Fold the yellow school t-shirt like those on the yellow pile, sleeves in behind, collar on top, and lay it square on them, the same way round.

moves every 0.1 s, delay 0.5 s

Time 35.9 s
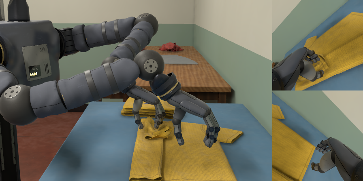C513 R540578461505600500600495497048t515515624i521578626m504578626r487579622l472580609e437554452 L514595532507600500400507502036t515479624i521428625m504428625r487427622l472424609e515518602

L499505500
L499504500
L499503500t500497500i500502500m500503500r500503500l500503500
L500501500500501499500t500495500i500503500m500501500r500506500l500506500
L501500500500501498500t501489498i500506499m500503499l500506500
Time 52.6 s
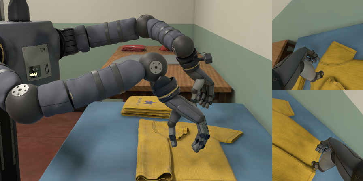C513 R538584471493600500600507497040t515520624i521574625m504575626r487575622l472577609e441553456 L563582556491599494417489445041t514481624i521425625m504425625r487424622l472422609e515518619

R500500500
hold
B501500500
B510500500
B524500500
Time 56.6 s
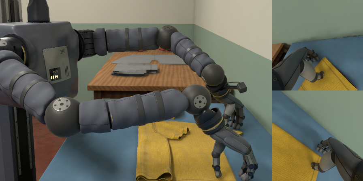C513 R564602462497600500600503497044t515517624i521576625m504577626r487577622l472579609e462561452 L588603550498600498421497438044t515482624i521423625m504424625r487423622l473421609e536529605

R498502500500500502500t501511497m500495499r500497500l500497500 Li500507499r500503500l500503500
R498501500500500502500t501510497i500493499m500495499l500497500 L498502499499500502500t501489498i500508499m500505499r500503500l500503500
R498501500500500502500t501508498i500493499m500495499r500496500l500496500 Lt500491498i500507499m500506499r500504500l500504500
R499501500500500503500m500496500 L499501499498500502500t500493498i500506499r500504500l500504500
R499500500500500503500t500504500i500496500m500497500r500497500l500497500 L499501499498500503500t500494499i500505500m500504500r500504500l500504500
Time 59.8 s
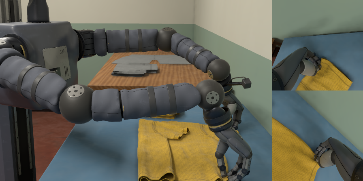C513 R561603462477597501597523497000t517543621i521558624m504558624r487556622l472557609e470555459 L586602548482597486424477440000t516456622i521443625m504445624r487448622l472445609e536531608

R502494500 L499484500500502499500e499489503
R502493500500500498500 L498482501501502499500m500502499
R501492500500500498500 L496481501501503499500
R500492500500500498500 L494480500501506499500
R499492500500500498500 L492480500501508499500
R497493500500500498500 L490480501501508498500
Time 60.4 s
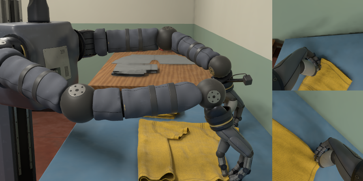C513 R562601462477597501597523497000t517543621i521558624m504558624r487556622l472557609e470554459 L586598548481597486423477441000t516456622i521443625m504446624r487448622l472446609e535528609

R496494500500500497500 L487482501501509498500
R495494500500500496500 L485483500501509498500
R493494500500500495500e488503485 L484484501502508497500
R493494500500500495500 L482485500502509497500
R492495500500500495500 L480487500501509498500
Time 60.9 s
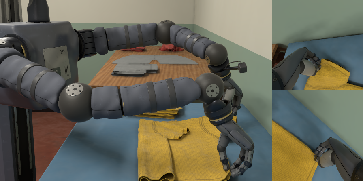C513 R563597462481598501598519497000t517543621i521558624m504558624r487556622l472557609e469554457 L583588549482598490417480449000t516456622i521443625m504446624r487448622l472446609e534522613

R492495500500500495500 L480488501501508498500e495490512
R492496500500500494500t500507498 L479489501501508497500
R492496500500500494500 L478490500501509497500
R491497500500500495500 L477492500501509498500
R491498500500500495500t500508497i500493498m500497499r500499500l500499500 L477494501501509498500
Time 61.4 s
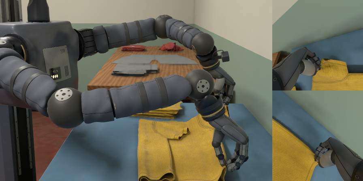C513 R559594462490599500599510497000t517543621i521558624m504558624r487555622l472557609e462556450 L573578549487599495408486465000t516456622i521443625m504446624r487448622l472446609e533517620

R491498501500500494500 L477495500500509497500
R491498501500500494500 L476496500500508497500
R490499500500500495500i499492498 L476498500500508498500i500510497
R491500500500500495500r500499500 L477500500501509498500e497496506
R494500500 L484500501501506498500m500503499r500501500
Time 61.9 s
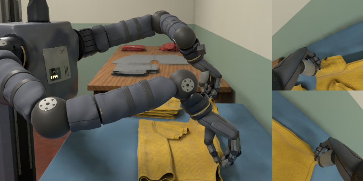C513 R555592462500600500600500497000t517544621i521559625m504558624r487555622l472557609e454560444 L562573550491600499402491480000t516456622i521443625m504446624r487448622l472446609e530514626

R497500500500499499500m500497500l501499500 Ll500501500
R500500500t500509497i500492497 L499501500
R501500500500500500500 Lt501488495i499510496
R500500500i500491497r500499500l500499500
Rt500509496m501498499
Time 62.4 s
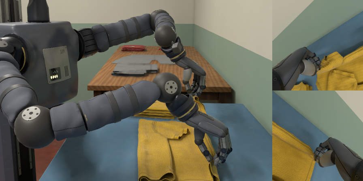C513 R551591463510600500599490496000t517543622i521558625m504557624r487554622l472556609e447564440 L550572550497600500400497495000t516456623i521443626m504446624r487449622l472446609e529513629

hold
Rr500499500
R499500500500500499500 L498500500500501500500
R497500500500500498500 L491500501500504500500
R494500500500500496500 L484501501500506500500
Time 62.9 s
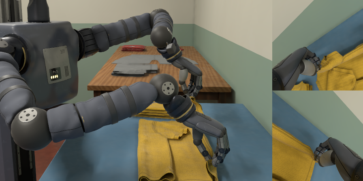C513 R551591463510599500599490497000t517544622i521558625m504555624r488553622l473555609e447564440 L550572550497600500400497495000t516456623i521443626m504446624r487449622l472447609e529513629

R492501501500500495500 L480503501499508500500
R492502501500500495500 L479505501499509500500
R492502500500500494500t500510497 L479507501500509500500
R492503500500500494500 L479509500501509501500
R492504499500500495500 L480510500500509501500e499501502
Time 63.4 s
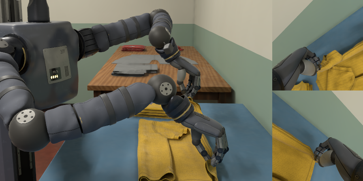C513 R550591462513599499599487497000t517544622i521558625m505555624r488552622l472555609e445565439 L546573551497600500400497500000t516456623i521443626m504446624r487449622l472447609e528513631

R493504500500500495500i499490496m500497499l500499500 L481511500500508500500
R493504501500500494500t500510496i499489496r500499500 L483512501500508500500
R493505501500500494500 L484513501500509500500
R494505500500500495500 L486514501500509500500
R495505500500500495500 L487515500500509500500
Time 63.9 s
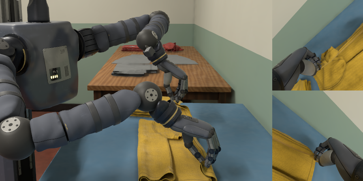C513 R546593463524597499597476497000t517545622i522559626m505555624r488552622l472555609e437569436 L535577551496600501401496517000t516456623i521443626m504446624r487449622l472447609e528515633

R495505500500500494500 L488516500500509501500
R495507500500500494500 L490517500500509501500
R496506501500500494500 L492517500500509500500
R497506500500500495500 L494517501500508500500
R498506500500500495500 L496516501499507500500
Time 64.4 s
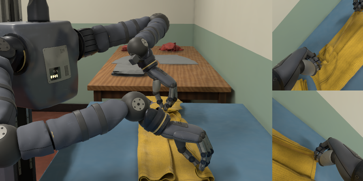C513 R543595463535594499594465497000t517545622i521559626m504555624r488551622l472554609e430573435 L526585551497600501406496534000t516456622i521443626m504446624r487449622l472447609e528518635

R498505500500500496500 L497514500499507500500e498505502
R499504500499500497500e495503500 L498512500500506500500
R500503500500500497500 L499508500500504500500
L500504500
hold
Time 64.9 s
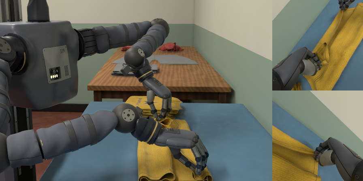C513 R541599463544590499590456497000t517545622i521559626m504555624r488551622l472554609e424577436 L522594551496600501412496548000t516456622i521443626m504446624r487449622l472447609e528524637

hold
hold
hold
R500499500 L501498500
R505497500500500502500 L506493500500498500500
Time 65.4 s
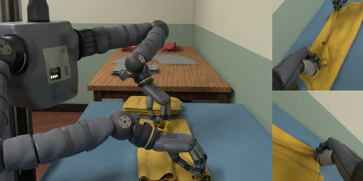C513 R541600463547588499588453497000t517545622i521559626m504555624r488551622l472554609e422579436 L522597551497600502415496552000t516456622i521443626m504446624r487449622l472447609e528525637

R509494500500500504500 L512487500500496500500
R512492500499500506500 L516484500500495500500
R513491499500500506500 L517482500500494500500
R514491500500500506500 L517482500500494500500
R512492499500500505500 L516483499500495500500
R509494500500500504500 L512488500500496500500
R506497500 L507493500500498499500
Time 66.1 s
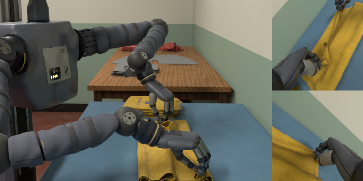C513 R545597463541591498591459497000t517545622i521559626m504555624r488551622l472554609e427576436 L528592551496600501412496547000t516456622i521443626m504446624r487449622l472447609e527522639

R501500500500500500500 L502499500500500498500
R497503500500500498500 L497505500499502498500
R494505499500500496500 L492513500498504497500
R492508500500500495500 L490517501498505495500
R491509500500500494500 L488519501497506494500
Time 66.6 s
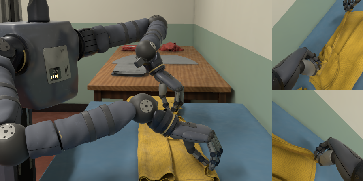C513 R550594463534594499594466497000t517545622i521559626m504555624r488551622l472554609e436572437 L534585551497600501409496541000t516456622i521443626m504446624r487449622l472447609e526519639

R491509500500500494500 L488519501497506495500
R492507501500500494500 L489516501498505496500e501509502
R493506501500500496500 L491513500498504497500
R496503500500500498500 L495507500
hold
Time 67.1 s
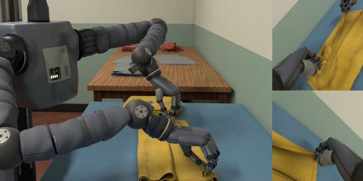C513 R547597463541591499591459497000t517545622i521559626m504555624r488551622l472554609e430575437 L530592551504600498412505547000t516456622i521443626m504446624r487449622l472447609e527524640

R500500500 L500500500500500499500
hold
hold
hold
hold
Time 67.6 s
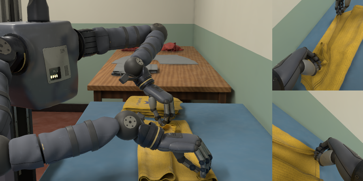C513 R544600463547588499588453497000t517545622i521559626m504555624r488551622l472554609e425579437 L527597551508600494415510552000t516456622i521443626m504446624r487449622l472447609e527528641

R500500500500500503500 L498500500501500503500
R500500500500500507500t499506497i499491497m500499499r500502500l500501500 L496500499503500505500
R501499500500500511500t499497500i499496498m500502500r500506500l500505500 L495499498504500506500
R500499500500500513500t498490502i500501500m500505501r500508500l499508500 L493499498504500506500
R499498500500500514500t498487503i500504500m500508502r500509500l500508500 L493499499504500506500
R499498500500500515500t499489502l500507500e519483498 L494499500503500506500
